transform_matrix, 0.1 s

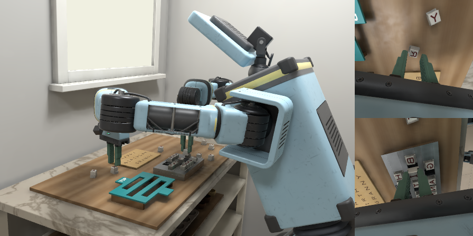R 381 -18 82, 0 -1 -100, -100 -8 1, 17. L 550 212 59, -1 -1 -100, 98 -19 -1, 27. Base. Camera -176 1075 471, 47 -85 -21, -87 -49 5
right matrix: 0.079 -0.997 -0.005 0.381 -0.997 -0.079 -0.007 -0.018 0.007 0.005 -1.000 0.082; gripper: 0.017
left matrix: 0.194 0.981 -0.007 0.550 0.981 -0.194 -0.007 0.212 -0.008 -0.006 -1.000 0.059; gripper: 0.027
base: 0.000 0.000 0.000

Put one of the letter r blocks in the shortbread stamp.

right matrix: 0.075 -0.997 -0.003 0.382 -0.997 -0.075 -0.008 -0.018 0.008 0.004 -1.000 0.082; gripper: 0.012
left matrix: 0.193 0.981 -0.006 0.550 0.981 -0.193 -0.006 0.211 -0.007 -0.005 -1.000 0.059
